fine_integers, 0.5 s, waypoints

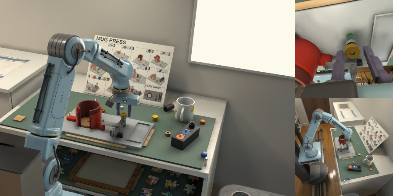R 524 -118 949, 0 1 -100, 6 -100 -1, 35. Base. Camera -823 -572 1762, 86 22 -46, 27 -96 5
52445,-11831,94943,-31296,-932,-27,3527,0,0,0

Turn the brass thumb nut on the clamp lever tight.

51110,-12835,94909,-26357,-16909,-57,3527,1,3,0
